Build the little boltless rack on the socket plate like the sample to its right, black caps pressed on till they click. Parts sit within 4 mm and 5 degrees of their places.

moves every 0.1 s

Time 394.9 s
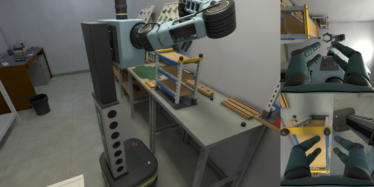C528 R557544463496599509406500465032t519476631i519524631m481524631r481475631e564505384 L505532561564501423498400497031t519523631i519477631m481477631r481523630e407555566

Re500508502 L499512499e500513500
Re500511503 L499516499e500517500
Re500513504 L499520499e500521500
Re500515505 L499523499e500523500
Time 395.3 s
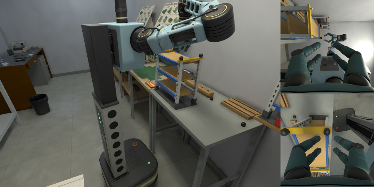C528 R557544463496599509406500465032t519476631i519524631m481524631r481475631e564509384 L504537561564501423498400497031t519523631i519477631m481477631r481523630e407560566

R499499499e500515505 L499524499e500524501
Re500516505 L499524499e500525501
Re500515505 L499523499e500525501
R499500499e500514505 L499521499e500523501
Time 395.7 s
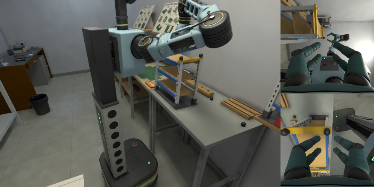C528 R556544463496599509406500465032t519476631i519524631m481524631r481475631e564514386 L504546561564501423498400497031t519523631i519477631m481477631r481523630e407569566

Re500512505 L499518499e500519501
L500515499e500515500
R499501499 L500510499e500510500
hold
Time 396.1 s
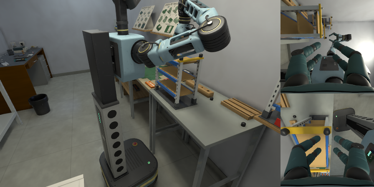C528 R556544463496599509406500465032t519476631i519524631m481524631r481475631e564517387 L504551561564501423498400497031t519523631i519477631m481477631r481523630e407574566

L499502499
hold
hold
R509501496500495500500
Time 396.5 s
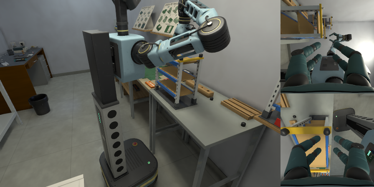C528 R556544463496599509406500465032t519476631i519524631m481524631r481475631e564517387 L504552561564501423498400497031t519523631i519477631m481477631r481523630e407575566

R520501493500490500500
R536502490500482500500
R549503486500475499500
R559504484500469499500
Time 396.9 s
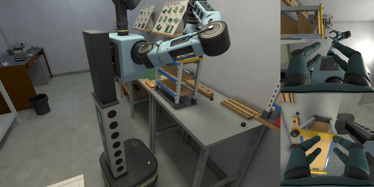C528 R569545460494599508416499445032t519476631i519524631m481524631r481475631e565521386 L504552561564501423498400497031t519523631i519477631m481477631r481523630e407575566

R563506483500466499500
R562509485500465499500
R560514487500465499500
R555521492500465498500
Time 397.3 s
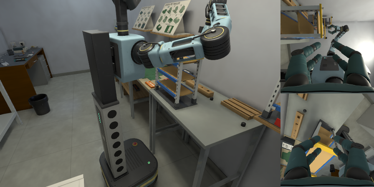C528 R589548456490599506444499417032t519476631i519524631m481524631r481475631e567524388 L504552561564501423498400497031t519523631i519477631m481477631r481523630e407575566

R550528496500465498500e509506513
R544536502500465498500e509506514
R538543508500465498500
R531550513500464498500
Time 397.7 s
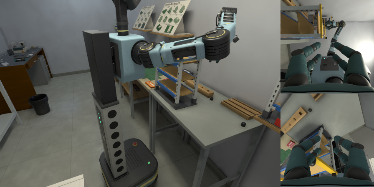C528 R604560457489599502481500402032t519476631i519524631m481524631r481475631e570527393 L504552561564501423498400497031t519523631i519477631m481477631r481523630e407575566

R525556517501464498500
R521559520501464498500
R520560521501465498500
R519561521501465499500
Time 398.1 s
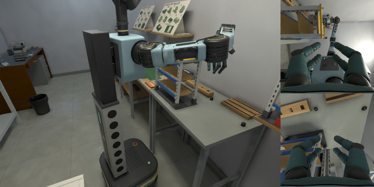C528 R612579463490599498522500402032t519476631i519524631m481524631r481475631e574532400 L504552561564501423498400497031t519523631i519477631m481477631r481523630e407575566

R518561521501464499500
R517561522501464499500
R518561522501464498500
R518561522501465498500
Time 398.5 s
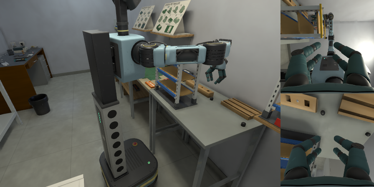C528 R618600470491599495559501419032t519476631i519524631m481524631r481475631e578539410 L504552561564501423498400497031t519523631i519477631m481477631r481523630e407575566

R518561522501465498500
R518560521501466498500
R517557520501469498500
R513547517501475499500
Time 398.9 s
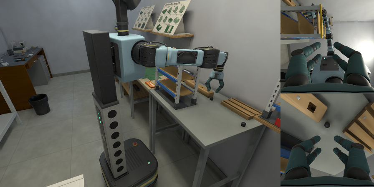C528 R625619477494600492585501447032t519476631i519524631m481524631r481475631e579548423 L504552561564501423498400497031t519523631i519477631m481477631r481523630e407575566

R510535512500481499500
R505520507500488499500
R502510503
R500503501501498499500
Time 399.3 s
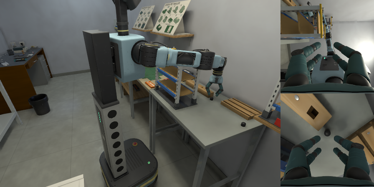C528 R627626480496600491591500459032t519476631i519524631m481524631r481475631e578552430 L504552561564501423498400497031t519523631i519477631m481477631r481523630e407575566

hold
hold
hold
R499508497
R499517496500501499500
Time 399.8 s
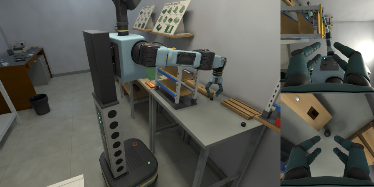C528 R627627480496600492591500459032t519476631i519524631m481524631r481475631e578553430 L504552561564501423498400497031t519523631i519477631m481477631r481523630e407575566

R499522496
R499523496
R499520497
R498517497
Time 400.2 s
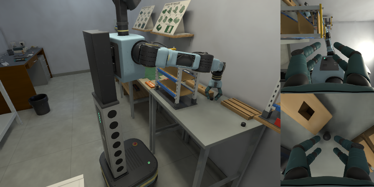C528 R626635479496600492591500458032t519476631i519524631m481524631r481475631e577556431 L504552561564501423498400497031t519523631i519477631m481477631r481523630e407575566

R499511498
R499506498
hold
hold
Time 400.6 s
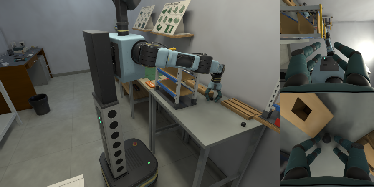C528 R626638478497600492591500458032t519476631i519524631m481524631r481475631e577558432 L504552561564501423498400497031t519523631i519477631m481477631r481523630e407575566

hold
Rt500511500i500489500m500489500r500511500
Rt500503499i500496499m500496499r500504499
Rt500504500i500497500m500496500r500503500
Rt500505500i500496500m500495500r500504500
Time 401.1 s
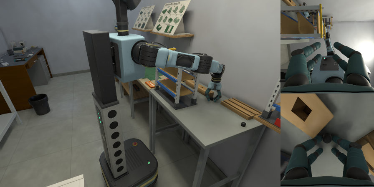C528 R626638478497600492591500458022t519481631i519519630m481519631r481480630e577558432 L504552561564501423498400497031t519523631i519477631m481477631r481523630e407575566

Rt500504501i500497501m500496501r500503501
Rt500505500i500496500m500496500r500504500
Rt500502499i500499500m500499500
Rt500505498i500493498m500495498r500505499
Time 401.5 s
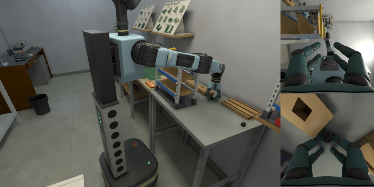C528 R626638478497600492591500458019t519484632i519519632m481515631r481484631e577558432 L504552561564501423498400497031t519523631i519477631m481477631r481523630e407575566

Rt500508496i500487495m500490495r500510496
Rt500510496i500483493m500486494r500513495
R499494500m500490496r500510496
R500485500t500510497i500484494m500494498
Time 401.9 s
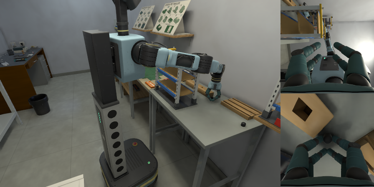C528 R626637479497600492591500458016t519485631i519518631m481506627r481493628e577557432 L504552561564501423498400497031t519523631i519477631m481477631r481523630e407575566

R498472502
R496461504e505479492
R490451509e505474491
R483444514e504470492
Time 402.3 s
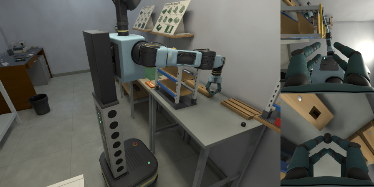C528 R625624481497600492591499458016t519485631i519518631m481506627r481493628e578551429 L504552561564501423498400497031t519523631i519477631m481477631r481523630e407575566

R477439518
R475437519
R474437519
R473437520
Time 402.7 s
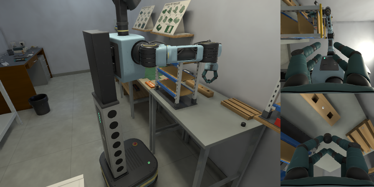C528 R617603488497600492591499458016t519485631i519518631m481506627r481493628e579541426 L504552561564501423498400497031t519523631i519477631m481477631r481523630e407575566

R473437520
R474437520
R474437520
R474437520
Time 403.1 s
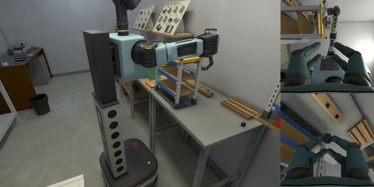C528 R608582495497600492591499458016t519485631i519518631m481506627r481493628e578533429 L504552561564501423498400497031t519523631i519477631m481477631r481523630e407575566

R473438520
R473438520
R472439521e487470523
R470442523e483466525
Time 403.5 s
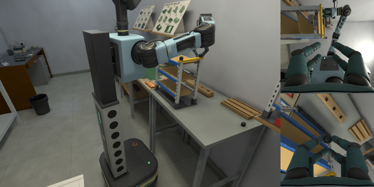C528 R599562502497600492591499458016t519485631i519518631m481506627r481493628e575524435 L504552561564501423498400497031t519523631i519477631m481477631r481523630e407575566

R466449526e481467528
R462457529e478469529
R459468532e478476530
R456479534e479484531
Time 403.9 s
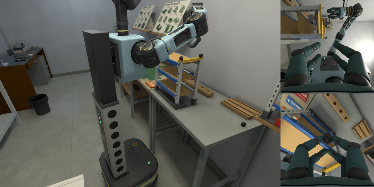C528 R587548513497600492591499458016t519485631i519518631m481506627r481493628e569513444 L504552561564501423498400497031t519523631i519477631m481477631r481523630e407575566

R455490535e480491531
R455498536
R455504535
R456507534
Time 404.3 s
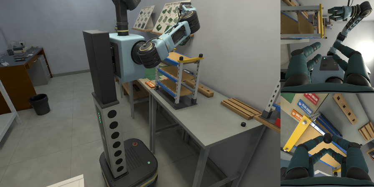C528 R572547525497600492591499458016t519485631i519518631m481506627r481493628e562511455 L504552561564501423498400497031t519523631i519477631m481477631r481523630e407575566

R460508530
R467507525
R477505517
hold
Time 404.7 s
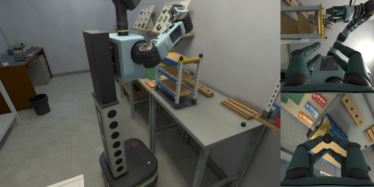C528 R562549534497600492591499458016t519485631i519518631m481506627r481493628e557512463 L504552561564501423498400497031t519523631i519477631m481477631r481523630e407575566

R495501502
hold
hold
hold
R501499502
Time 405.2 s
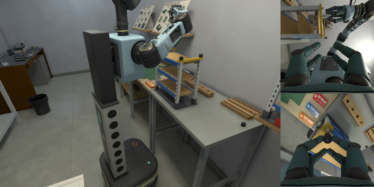C528 R561550534497600492591500458016t519485631i519518631m481506627r481493628e556512464 L504552561564501423498400497031t519523631i519477631m481477631r481523630e407575566

R502500505
R503500507
R503500507
R502500504
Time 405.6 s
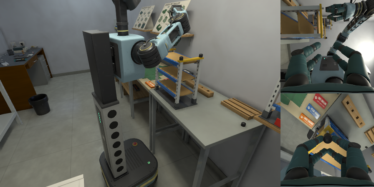C528 R562550537497600492591500458016t519485631i519518631m481506627r481493628e554513467 L504552561564501423498400497031t519523631i519477631m481477631r481523630e407575566

R501500501
R501503499
R500505499
R500508499
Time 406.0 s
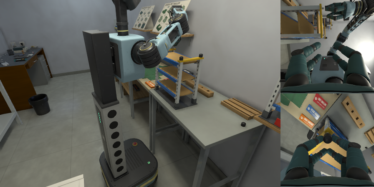C528 R563551537497600492591500458016t519485631i519518631m481506627r481493628e553514468 L504552561564501423498400497031t519523631i519477631m481477631r481523630e407575566

R499508499
R499509498
R500508498
R500505498
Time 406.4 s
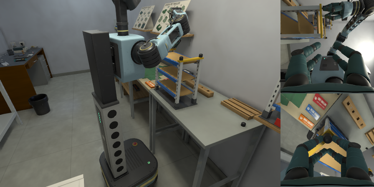C528 R563554538497600492591500458016t519485631i519518631m481506627r481493628e554515467 L504552561564501423498400497031t519523631i519477631m481477631r481523630e407575566

R500502498
hold
hold
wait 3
R499499497
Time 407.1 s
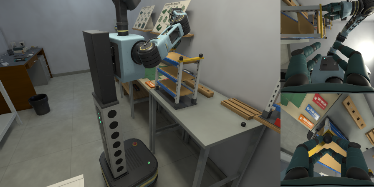C528 R563554538497600492591500458016t519485631i519518631m481506627r481493628e555515467 L504552561564501423498400497031t519523631i519477631m481477631r481523630e407575566

hold
hold
hold
Rt500507498i500488496m500497499r500503499
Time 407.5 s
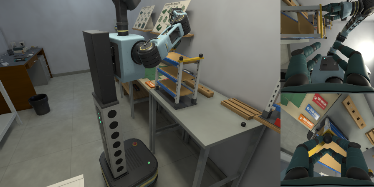C528 R563554537497600492591500458016t519485631i519518631m481506627r481493628e555515467 L504552561564501423498400497031t519523631i519477631m481477631r481523630e407575566

Rt500502500i500496499m500499500r500501500
Rt500499500i500501500m500501500r500499500
Rt500497500i500503500m500503500r500497500
Rt500495499i500505500m500505500r500495500
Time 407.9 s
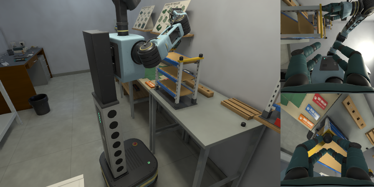C528 R563554537497600492591500458021t519482631i519520631m481508628r481491628e555515467 L504552561564501423498400497031t519523631i519477631m481477631r481523630e407575566

Rt500495500i500506500m500510502r500491502
Ri500503500m500511503r500490502
Ri500499500m500510503r500492502
R500499498r500494502
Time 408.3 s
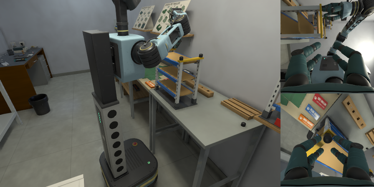C528 R563554537497600492591500458029t519478631i519523631m481518630r481482630e555515467 L504552561564501423498400497031t519523631i519477631m481477631r481523630e407575566

R500494498m500504501
R500489497
R500485497
R500484497r500499500
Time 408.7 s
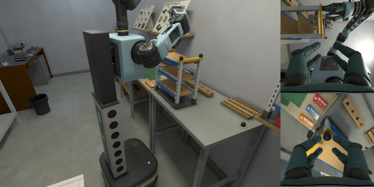C528 R563551537497600492591500458027t519478631i519522631m481521631r481479631e554514467 L504552561564501423498400497031t519523631i519477631m481477631r481523630e407575566

Rm500501500
hold
R499498498
hold
R499499498
hold
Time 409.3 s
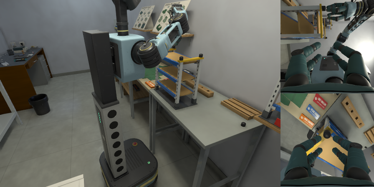C528 R563549537497600492591500458027t519478631i519522631m481522631r481479631e553513468 L504552561564501423498400497031t519523631i519477631m481477631r481523630e407575566

Rt500506500i500495500m500495500r500505500
hold
Rt500506500i500495500r500505500
Rt500506500i500495500m500495500r500505500
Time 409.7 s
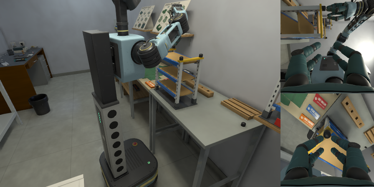C528 R563549537497600492591500458016t519484631i519517631m481517631r481483631e553513468 L504552561564501423498400497031t519523631i519477631m481477631r481523630e407575566

Rt500506500i500495500m500495500r500505500
Rt500506500i500495500m500495500r500505500
Rt500506500i500495500m500495500r500505500
Rt500506500i500495500m500495500r500505500
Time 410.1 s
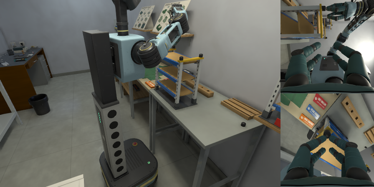C528 R563549537497600492591500458003t519492632i519511631m481512631r481489631e553513468 L504552561564501423498400497031t519523631i519477631m481477631r481523630e407575566

Rt500505500i500495500m500495500r500505500
Ri500495500m500495500r500505500
R500502498i500495500m500495500r500505500
R500507498t500505497i500493497m500494497r500506497
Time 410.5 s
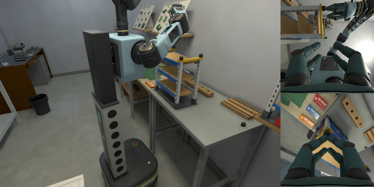C528 R563549537497600492591500458000t519494632i519508632m481507631r481493632e553513468 L504552561564501423498400497031t519523631i519477631m481477631r481523630e407575566

R500511498t500509495i500487494m500489494r500512494
R500514498t500510496m500489495
R500515499t500508498i500490496m500493497r500508497
R501514499
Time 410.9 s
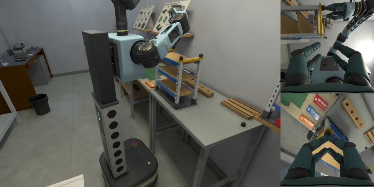C528 R562550537498600494591499458000t519496631i519509631m481506631r481494631e554513467 L504551561564501423498400497031t519523631i519477631m481477631r481523630e407575566

hold
hold
hold
hold
R502503499t500503498i500491496m500495497r500505497
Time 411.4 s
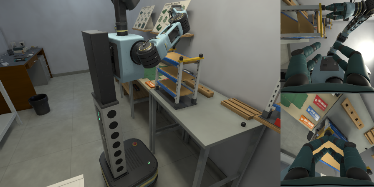C528 R563550537498600495591499458000t519497631i519510632m481506631r481494631e555513466 L504551561564501423498400497031t519523631i519477631m481477631r481523630e407575566

R504493498t500493500i500500498m500504499r500496499
R514483490t500482500i500511499m500514500r500485500
R524474479t500480500i500516500m500517500r500482500
R536475466t500485500i500514501m500515501
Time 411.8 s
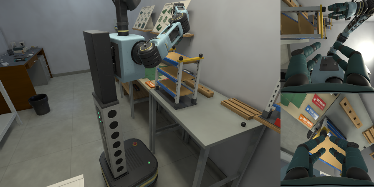C528 R566548536497600492591500458010t519487631i519513630m481513630r481487631e554512466 L505552562564501423498400497031t519523631i519477631m481477631r481523630e407575566

R545482458
R552490454500499500500r500496500
R553497452499498500500
R551504450498497500500
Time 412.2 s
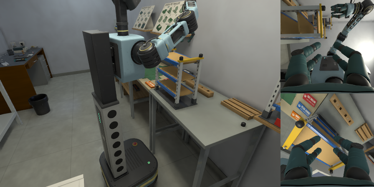C528 R583542521497600493591500459032t519476631i519524631m481524631r481476631e561511456 L504552561564501423498400497031t519523631i519477631m481477631r481523630e407575566

R546511448498496500500e521499460
R540520447497494500500e519500457
R535528446496492500500
R530535446495490500500
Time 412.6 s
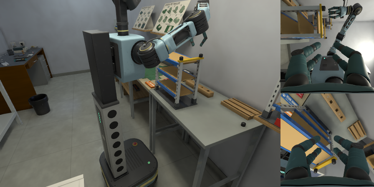C528 R597547504497599489593499465032t519476631i519524631m481525631r481476631e569511442 L504552561564501423498400497031t519523631i519477631m481477631r481523630e407575566

R526540447495489500500
R524543448495489500500
R523544448494489500500
R522543448494489500500
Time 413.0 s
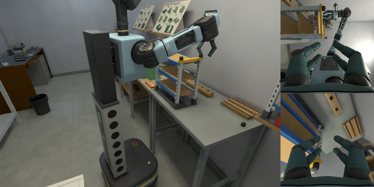C528 R606561487499599483597497477032t519476631i519524631m481525631r481476631e574516427 L504552561564501423498400497031t519523631i519477631m481477631r481523630e407575566

R522543448494489500500
R522543448495489500500e504516466
R523543448495489500500e502515468
R523543448495489500500
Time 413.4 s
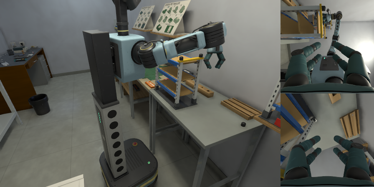C528 R614576469501597477599496490032t519476631i519524631m481525631r481476631e576522415 L504552561564501423498400497031t519523631i519477631m481477631r481523630e407575566

R522543448494488500500
R522544449494488500500
R522544449494488500500
R522543449495489500500
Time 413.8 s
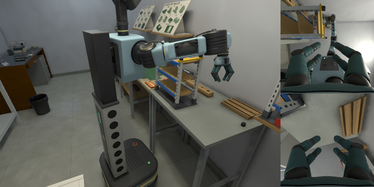C528 R622591452504596471600497504032t519476631i519524631m481525631r481476631e576528406 L504552561564501423498400497031t519523631i519477631m481477631r481523630e407575566

R522543448495489500500
R522543449495489499500
R522543449495489499500
R522543449495489499500
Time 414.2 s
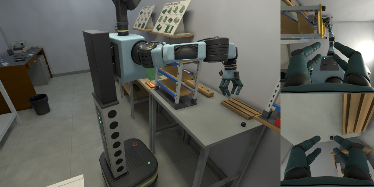C528 R629604437507594467599497515032t519476631i519524631m481525631r481476631e575534399 L504552561564501423498400497031t519523631i519477631m481477631r481523630e407575566

R522543449494489500500
R522542450495489499500
R521539453495489499500
R517532461496491499500
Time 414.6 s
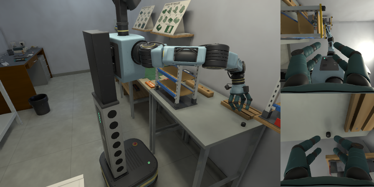C528 R637620418512592462596499529032t519476631i519524631m481525631r481476631e574540396 L505552561564501423498400497031t519523631i519477631m481477631r481523630e407575566

R513523471497493499500
R507513483
R503506492
hold
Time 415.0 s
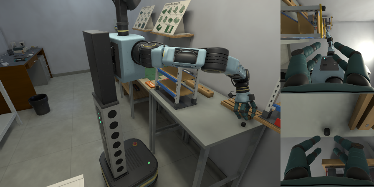C528 R641626411515591461594500535032t519476631i519524631m481525631r481476631e574543396 L505552561564501423498400497031t519523631i519477631m481477631r481523630e407575566

hold
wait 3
R499499501
R499499502
hold
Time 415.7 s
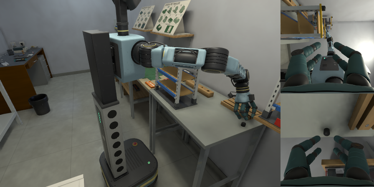C528 R641626411515591461594499535032t519476631i519524631m481525631r481476631e574543396 L505552561564501423498400497031t519523631i519477631m481477631r481523630e407575566

hold
hold
R500508495
R501516491
R501521489
